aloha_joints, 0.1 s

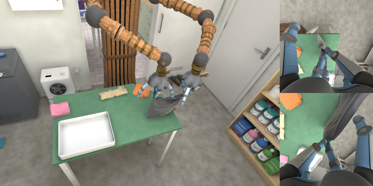R joints 12 94 -114 74 101 -68 74, 769 13 1114, 0 -1 -100, 97 -25 0, 0, tips 0 -11 184, 116 0 177, 2 3 180, -115 0 177. L joints 37 86 -103 77 88 -77 -94, 797 242 1106, -1 0 -100, 71 71 0, 0, tips 0 6 182, 115 0 177, -2 -8 183, -115 0 177. Torso joints 556. Base. Camera 1398 -402 1860, -64 30 -70, 34 94 9
[0.640, 1.493, -1.792, 1.350, 1.542, -1.340, -1.637, 0.00, 0.000, 0.006, 0.182, 0.115, 0.000, 0.177, -0.002, -0.008, 0.183, -0.115, 0.000, 0.177, 0.206, 1.640, -1.993, 1.287, 1.755, -1.191, 1.289, 0.00, 0.000, -0.011, 0.184, 0.116, 0.000, 0.177, 0.002, 0.003, 0.180, -0.115, 0.000, 0.177, 0.556, 0.000, 0.000, 0.000]

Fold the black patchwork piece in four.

[0.653, 1.491, -1.817, 1.378, 1.536, -1.316, -1.619, 0.00, 0.000, -0.014, 0.170, 0.115, 0.000, 0.178, 0.000, 0.023, 0.165, -0.115, 0.000, 0.177, 0.216, 1.628, -1.997, 1.320, 1.730, -1.176, 1.319, 0.00, 0.000, 0.014, 0.169, 0.116, 0.000, 0.177, 0.000, -0.023, 0.164, -0.116, 0.000, 0.177, 0.559, 0.000, 0.000, 0.000]
